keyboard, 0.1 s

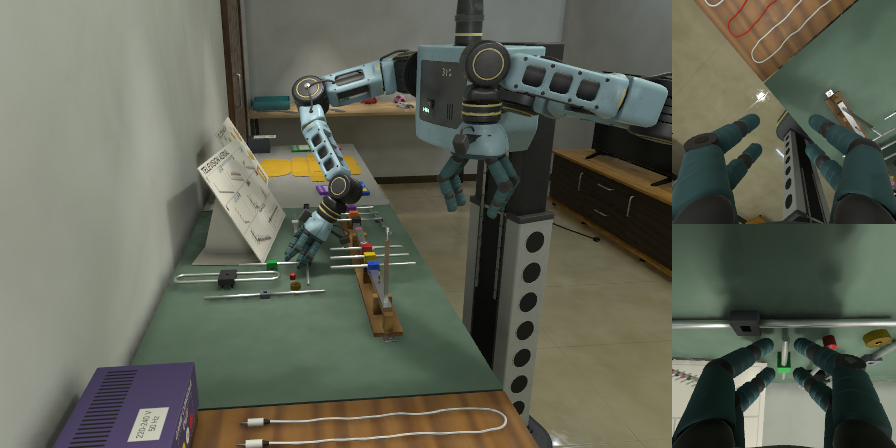R -113 544 1311, -60 80 -6, 9 0 -100, 20, tips 19 -18 131, 19 18 131, -19 18 131, -19 -18 131. L 225 266 858, 2 100 0, -82 1 57, 50, tips 19 33 131, 19 -33 131, -19 -33 131, -19 33 131. Base. Camera 579, 0 33 94, 100 1 0

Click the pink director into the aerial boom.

R> d3 r4 w1 z24 thumb 0 -7 0 index 0 8 0 middle 0 7 0 ring 0 -7 0 L> x1
